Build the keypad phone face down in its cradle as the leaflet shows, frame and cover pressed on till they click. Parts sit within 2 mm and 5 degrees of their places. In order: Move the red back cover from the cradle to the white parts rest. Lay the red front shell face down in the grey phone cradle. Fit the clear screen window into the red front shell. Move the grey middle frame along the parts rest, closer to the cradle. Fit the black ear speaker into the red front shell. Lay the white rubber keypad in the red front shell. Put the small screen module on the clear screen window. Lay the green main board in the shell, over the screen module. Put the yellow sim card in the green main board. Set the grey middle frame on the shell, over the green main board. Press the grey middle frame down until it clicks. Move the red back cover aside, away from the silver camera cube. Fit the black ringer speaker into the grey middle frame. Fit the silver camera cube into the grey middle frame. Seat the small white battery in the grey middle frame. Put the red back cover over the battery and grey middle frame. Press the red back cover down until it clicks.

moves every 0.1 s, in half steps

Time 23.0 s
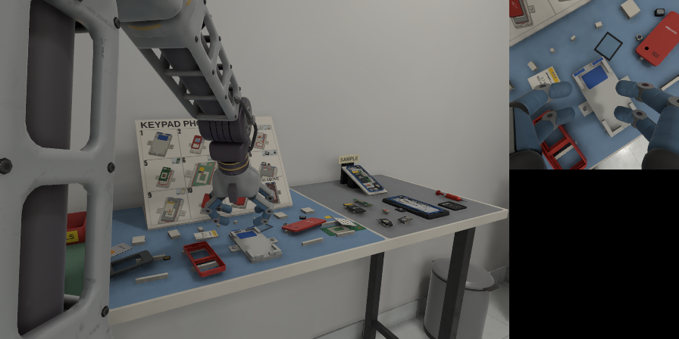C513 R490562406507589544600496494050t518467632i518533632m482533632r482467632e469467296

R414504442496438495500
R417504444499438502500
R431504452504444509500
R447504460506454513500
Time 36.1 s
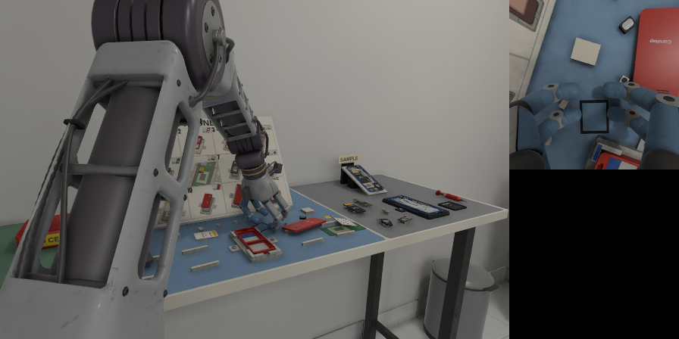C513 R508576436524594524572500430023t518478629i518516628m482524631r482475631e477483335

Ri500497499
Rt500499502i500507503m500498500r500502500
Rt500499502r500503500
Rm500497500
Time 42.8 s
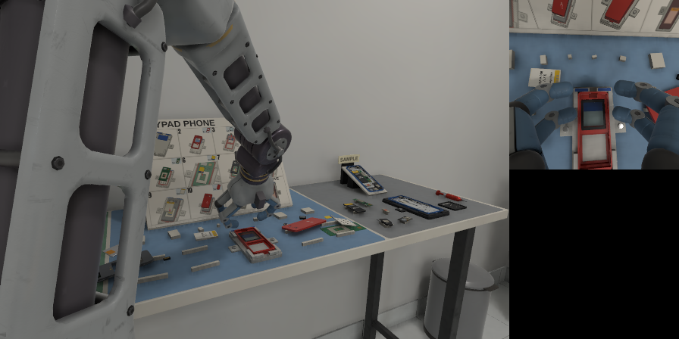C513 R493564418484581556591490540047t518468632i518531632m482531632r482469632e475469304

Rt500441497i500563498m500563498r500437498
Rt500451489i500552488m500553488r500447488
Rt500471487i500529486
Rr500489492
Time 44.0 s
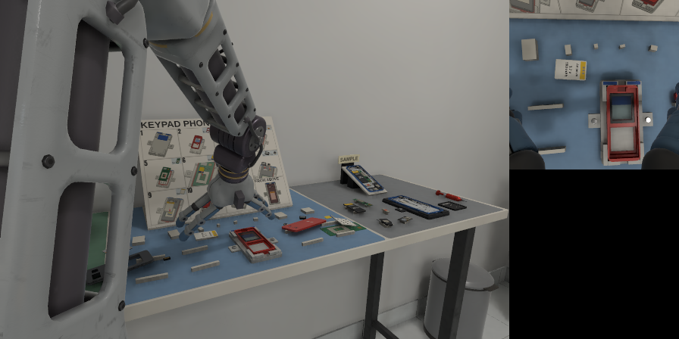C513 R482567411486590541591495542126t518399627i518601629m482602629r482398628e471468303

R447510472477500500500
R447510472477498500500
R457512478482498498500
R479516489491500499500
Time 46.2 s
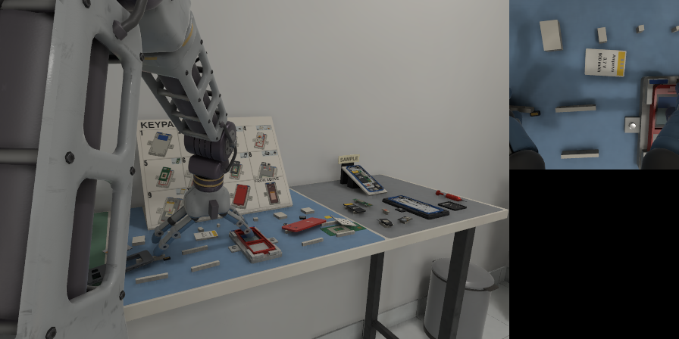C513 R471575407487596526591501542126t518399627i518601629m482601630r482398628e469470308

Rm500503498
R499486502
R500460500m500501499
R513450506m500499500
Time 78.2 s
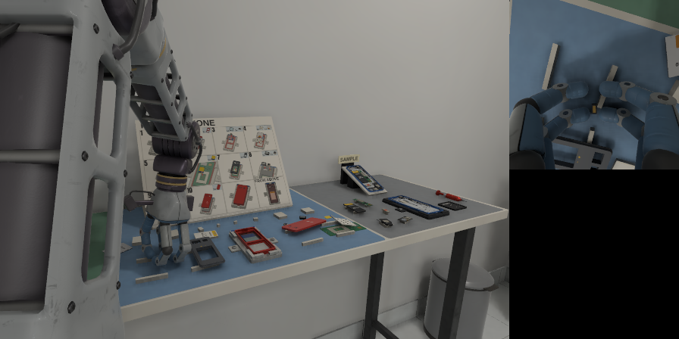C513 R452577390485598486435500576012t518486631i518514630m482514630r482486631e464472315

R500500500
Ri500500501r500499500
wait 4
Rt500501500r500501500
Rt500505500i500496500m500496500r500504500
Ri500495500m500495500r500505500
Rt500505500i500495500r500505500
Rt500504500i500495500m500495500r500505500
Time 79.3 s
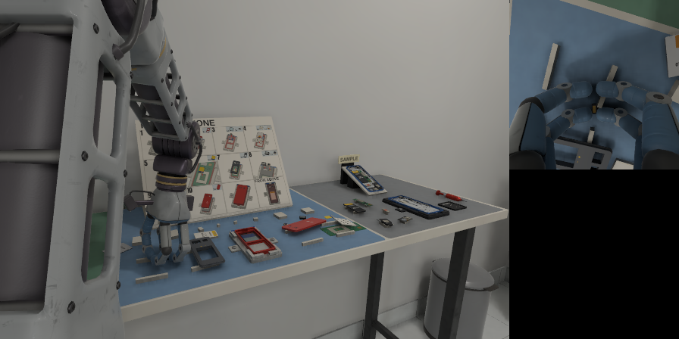C513 R452577390484598486435500576002t518491631i518510630m482510630r482490631e464472315

Rt500504500i500495500m500495500r500505500
Rt500499500i500499500m500499500r500501500
R500502500t500500498i500498498m500496497r500504497
Rm500497497
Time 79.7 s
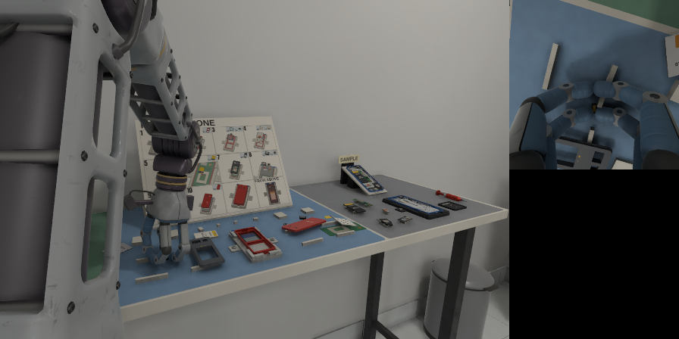C513 R452577390485598487435500576000t518493630i518507630m482509631r482491631e464472315

Rt500502498i500496498m500495497r500505497
Ri500497498
R500500500t500501500i500499500m500497499r500503499
R500492500
R500482500
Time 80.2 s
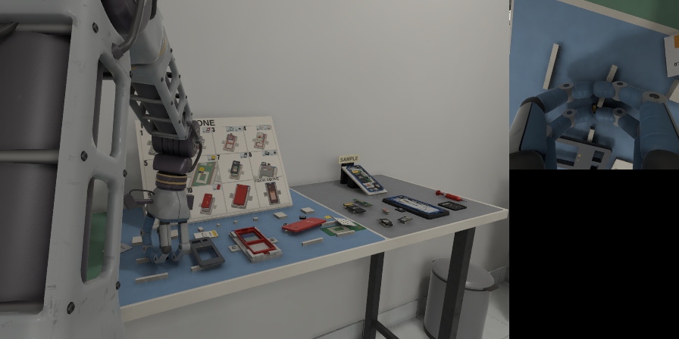C513 R452576390485598486435500576000t518493630i518506630m482509631r482491631e464472315

R502474501i500499499m500497498r500503498
R503474502
R510470511502510497500
R520466522504526493500
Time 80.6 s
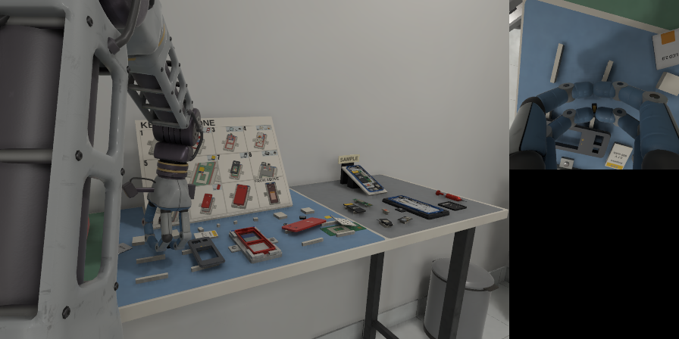C513 R453570392486598488439501579000t518493630i518506630m482509631r482491631e464471313

R526470530509552489500
R527480536513576487500
R526488537515590488500
R526494537515596491500
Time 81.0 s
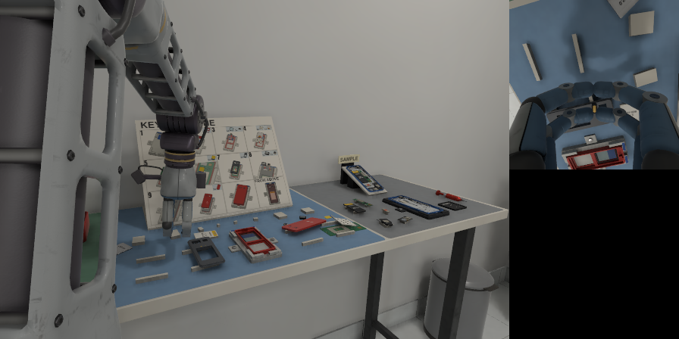C513 R459566399492600503489496599000t518493630i518507630m482509631r482491631e465470310

R529494537515596495500
R532494536515596498500
R534494536515598502500
R537496535515598507500t500500499
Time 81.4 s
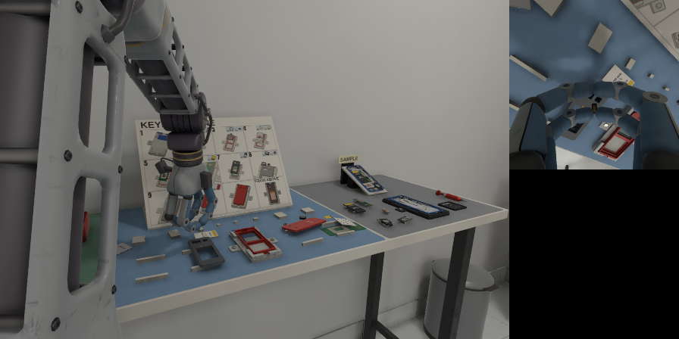C513 R466565407499599517556487582000t518493630i518507630m482509631r482491631e466470308

R540496534513598510500
R542498531511598512500
R542498526512596515500t500502499i500497498m500495497r500505497
R545498526512596515500t500503499m500494497r500506497
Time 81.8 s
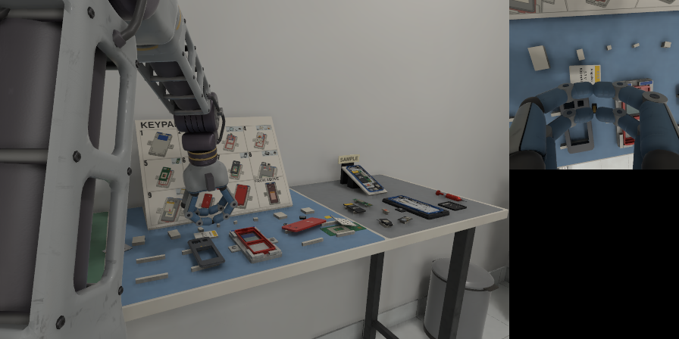C513 R475564414504597524596490525000t518493629i518506629m482509630r482491631e467470310

R546500521512596515500t500502499m500495497r500505497
R547502520511596516500t500501500i500499500m500497498r500503498
R544502516513596517500t500500501
R545504514514596516500t500501500
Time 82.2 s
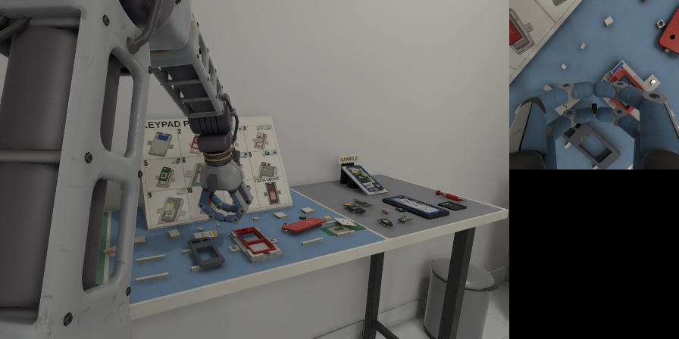C513 R485565418510596527590502457000t518493630i518506630m482509630r482491630e469471313

R543504510515594514500t500500499i500499499
R541508509515588514500
R537512509516572512500
R533516511514554508500
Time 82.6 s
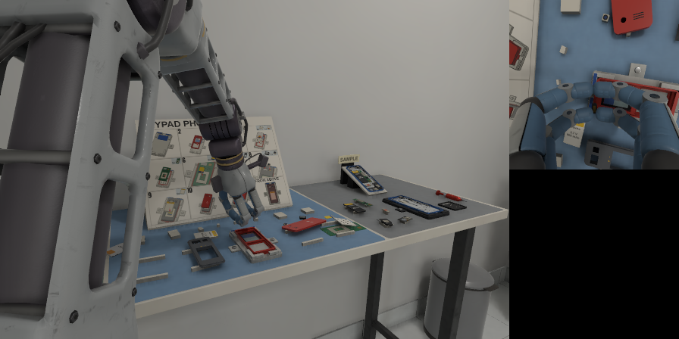C513 R494567420517594529552516416000t518492629i518506629m482509630r482491630e471472315

R522518509508534505500t500503499i500497498m500494497r500506497
R512518507
R505512503t500502499i500498499m500495497r500505497
R502506501t500500501i500499500m500497498r500503498
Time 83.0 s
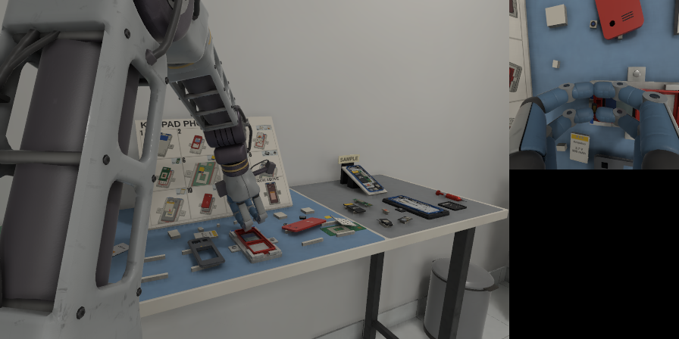C513 R497569421519594529542519411000t518493629i518506629m482509630r482491630e472473317

Rt500499500
Rt500500499i500499500
Rt500501499
R501502498t500502499i500498499m500495498r500505498
R501508498497502501500t500503499i500497498m500494497r500506497
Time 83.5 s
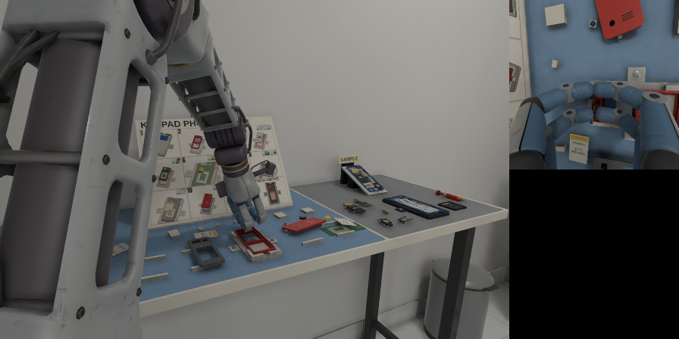C513 R497570421519594529542519411000t518493629i518506629m482509630r482491631e472473317

R504512498t500501500i500499500m500497499r500503499
R506512499496502500500r500503498
R504510498497502501500
R500508500i500499499m500497498
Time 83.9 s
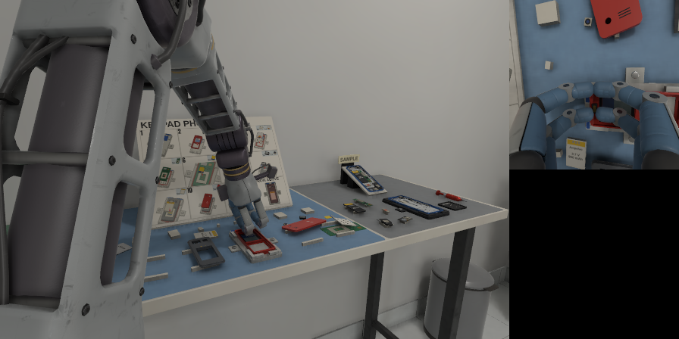C513 R497572421519595527541517410000t518493630i518506630m482509631r482491630e472474319

R498504499
R499502497
hold
R499500497
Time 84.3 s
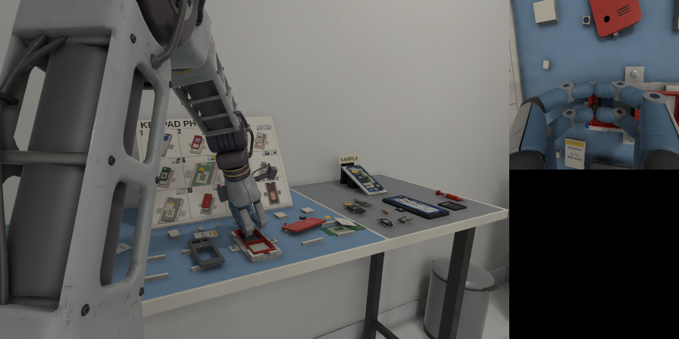C513 R497573420519595527541517410000t518493630i518507629m482509631r482491630e472474319

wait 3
Rt500499500i500501500m500498499r500502499
Rt500496500i500504500m500501499r500498499
Rt500494501i500507501m500505500r500495500
Rt500494500i500507501r500495500
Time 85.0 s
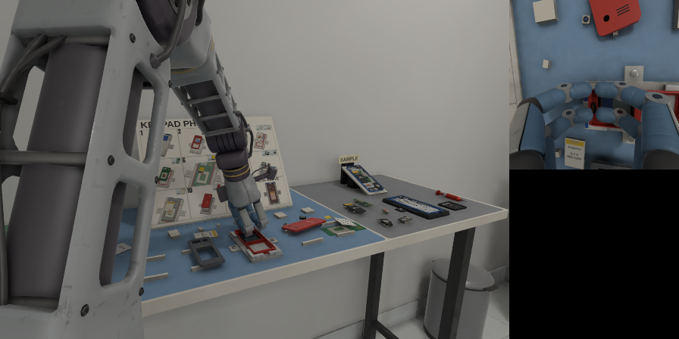C513 R497573420519595527541517410005t518489630i518510630m482510630r482490630e472474319

Rr500496501
Rt500498500
Rm500501500
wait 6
R500494500t500498500i500502500m500502500r500497500
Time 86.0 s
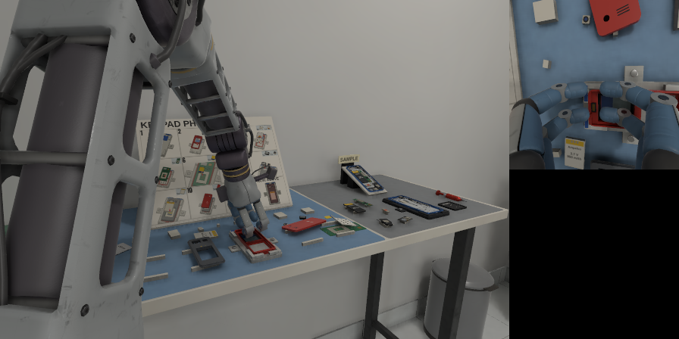C513 R497573420519595527541517410013t518485630i518515631m482514631r482486631e472474319

R502486501t500495500i500506500m500506500r500494500
R508476503t500491500i500509500m500509500r500491500
R519472507500498500500t500489501i500511500m500511500r500489500
R549468519502486501500t500489501i500511500m500512500r500488500
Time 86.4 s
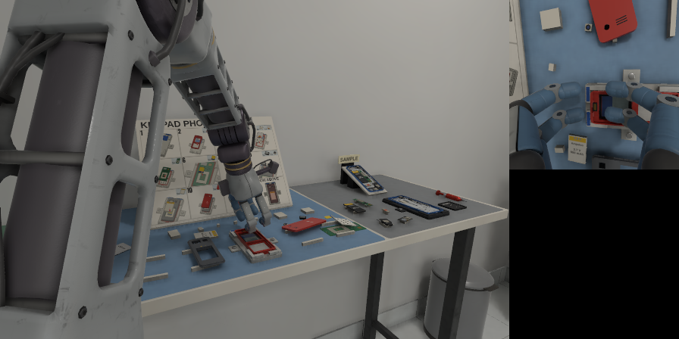C513 R499568421519595527541517411030t518476631i518523631m482523631r482477631e472474318

R579470528506472501500t500492501i500508500
R600476536510456495500i500505500
R604484541511444486500
R606490545509438475500t500500499
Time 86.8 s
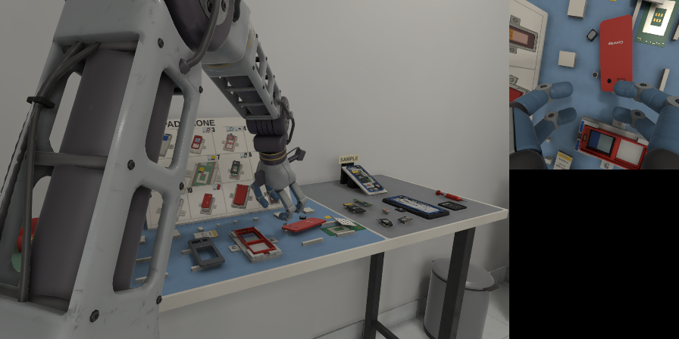C513 R517563428513592536566520427046t518468632i518531631m482531631r482469631e480476320

R606492545506434468500
R606498545497430467500
R605502544489426472500
R593506539486430489500
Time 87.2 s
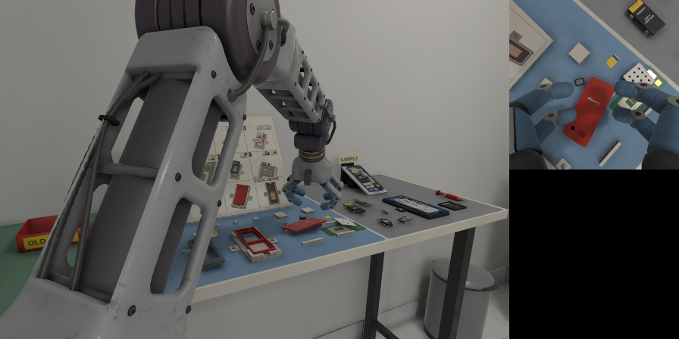C513 R537562436513590542592504462046t518469631i518531631m482531631r482469631e492483329

R580506534484436507500
R567508528483444516500
R551508520489454521500
R539506517492462524500
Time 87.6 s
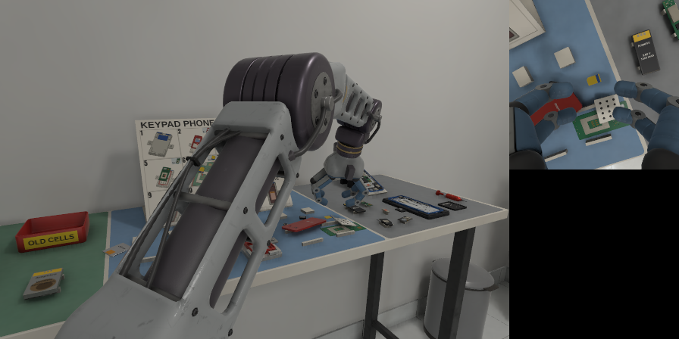C513 R553564443488594532599510509046t518469631i518531631m482531631r482469631e509502344

R531504515495470523500
R521508511498478518500
R512504503500486512500
R504502500
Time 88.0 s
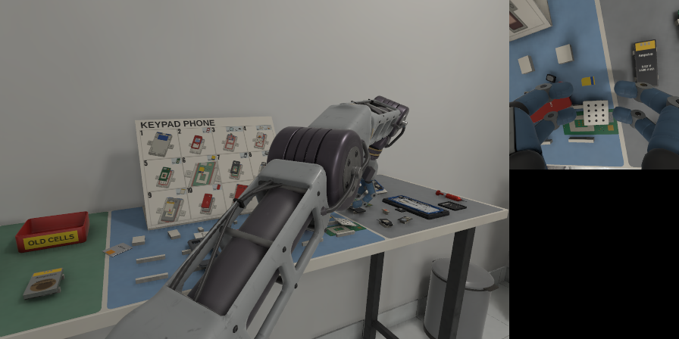C513 R557565444471592526594522525046t518469631i518531631m482531631r482469631e521522353

hold
hold
R499500502499500502500
hold
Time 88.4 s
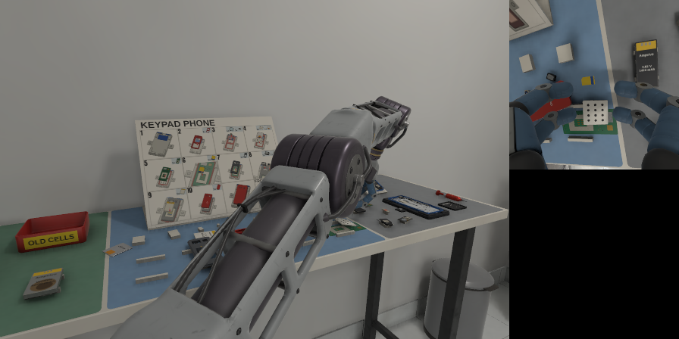C513 R558565444470592526594523526046t518469631i518531631m482531631r482469631e521524353

R500502500
hold
hold
R500508500503500499500
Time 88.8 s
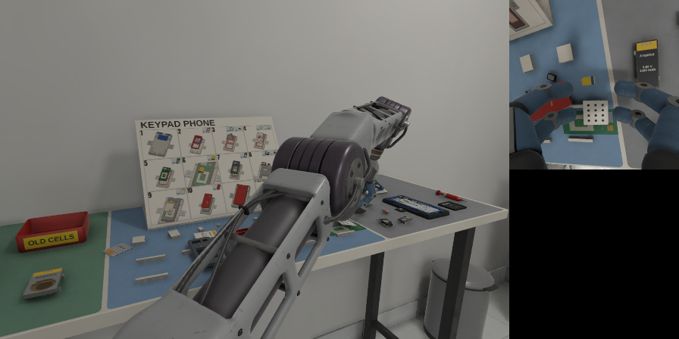C513 R558565444470592525594524526046t518469631i518531631m482531631r482469631e522525353

R498520496504498498500
R494532494
R492538495502500497500
R492532497
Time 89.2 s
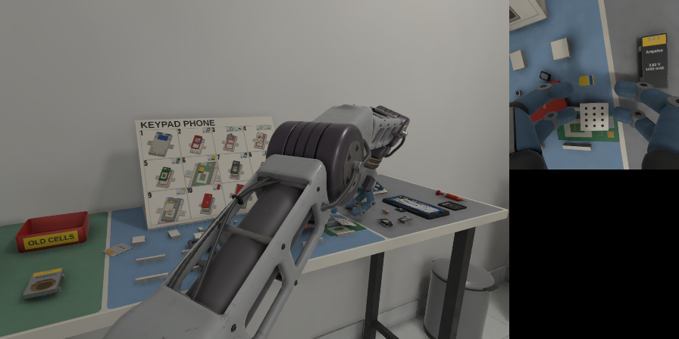C513 R557571444471592527594522527046t518469631i518531631m482531631r482469631e519518350

R494518499
R498512499
hold
hold
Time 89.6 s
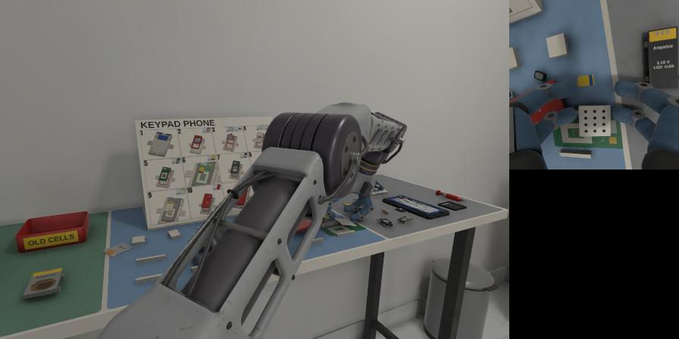C513 R556574443471592527594521527046t518469631i518531631m482531631r482469631e518516350

hold
R499500502t500502500i500497500m500497500r500503500
Rt500504500i500495500m500495500r500505500
R499500502t500504500i500495500m500495500r500505500
Rt500503500i500498500m500498500r500502500
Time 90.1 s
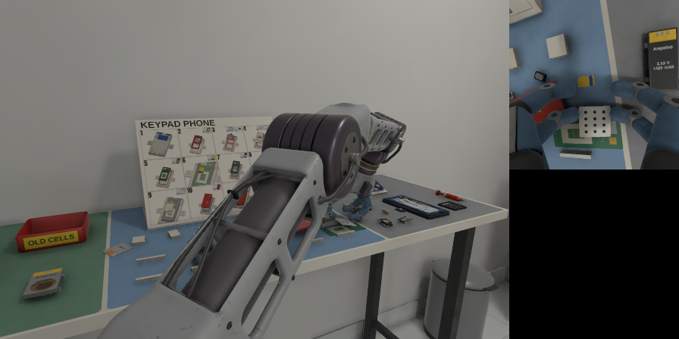C513 R556574444471592527594521527038t518473631i518527631m482527631r482473631e518516350

Rt500502499i500497499m500497499r500503499
Rt500500499i500499500m500499500r500501500
Rt500502500i500498500m500498500r500502500
Rt500501500i500497499m500497499r500503499
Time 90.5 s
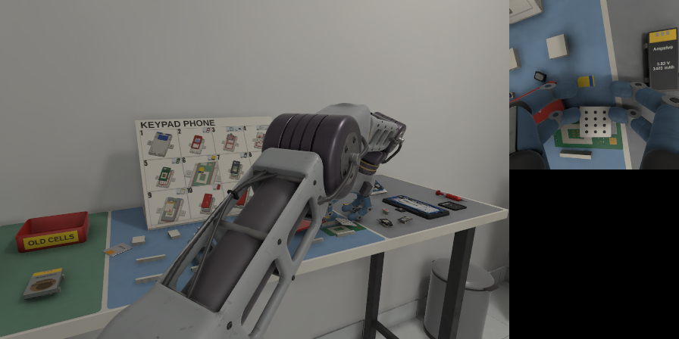C513 R556574444471592527594521527035t518474630i518525630m482525630r482475630e518516350

Ri500499500m500499500r500501500
Ri500499500m500499500r500501500
Rt500503499i500496499m500496499r500504499
Rt500501500i500500501m500500501r500500501
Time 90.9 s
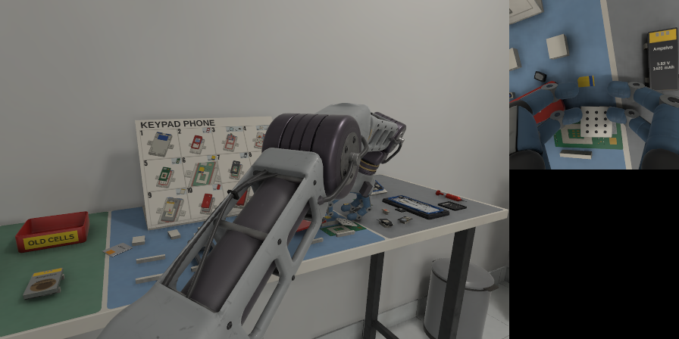C513 R556574444471592527594521527032t518475630i518523630m482523630r482477630e518516350

Rt500499501i500502501m500502501r500498501
Rt500495501i500507501m500507501r500493501
Rt500493501i500508500m500508500r500491500
hold
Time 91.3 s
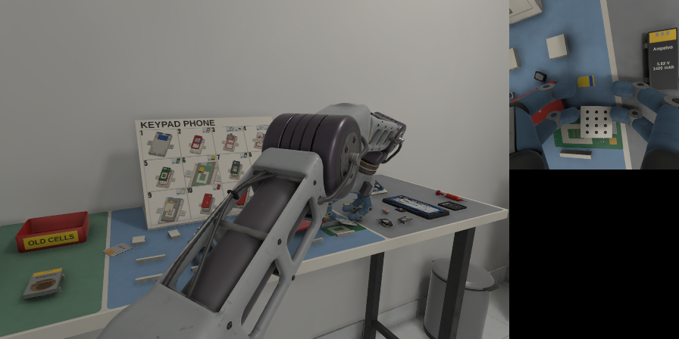C513 R556574444471592527594521527042t518471631i518529631m482529631r482471631e518516350

Rt500497500r500496500
Rr500499500
hold
hold
R500484500
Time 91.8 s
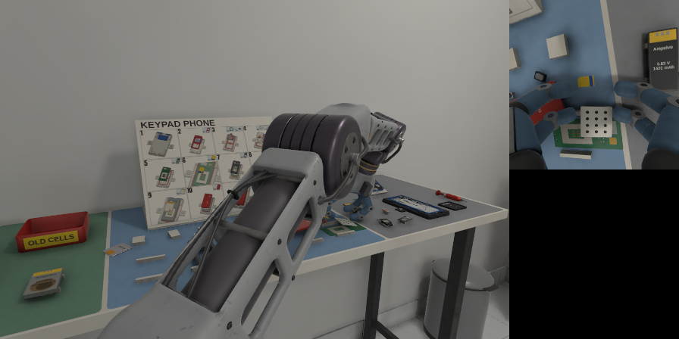C513 R556574444471592527594521527046t518469631i518531631m482531631r482469631e518516350

R502466501
R503448502
R505446503
R506468501499498502500
